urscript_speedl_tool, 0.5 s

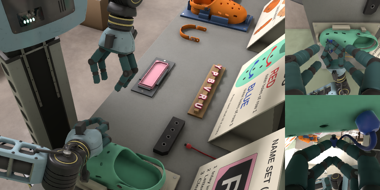R -119 599 498, 16 45 88, -99 11 12, 6, tips 19 -8 129, 19 14 131, -19 4 130, -19 -5 130. L -78 490 563, -19 91 -36, 89 0 -46, 45, tips 19 30 131, 19 -31 131, -19 -30 131, -19 30 131. Base. Camera 718, 0 69 72, 100 0 0

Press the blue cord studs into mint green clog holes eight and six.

speedl(in_tool([0.016, 0.001, -0.001, 0.00, 0.00, 0.00]), a=5) # right
rq_move(255) # right
set_thumb([0.000, 0.000, 0.000]) # right
set_index([0.000, 0.000, 0.000]) # right
set_middle([0.000, 0.000, 0.000]) # right
set_ring([0.000, 0.000, 0.000]) # right
speedl(in_tool([0.000, 0.000, 0.000, 0.00, 0.00, 0.00]), a=5) # left
rq_move(153) # left
set_thumb([0.000, 0.000, 0.000]) # left
set_index([0.000, 0.000, 0.000]) # left
set_middle([0.000, 0.000, 0.000]) # left
set_ring([0.000, 0.000, 0.000]) # left
set_base([0.000, 0.000, 0.000])
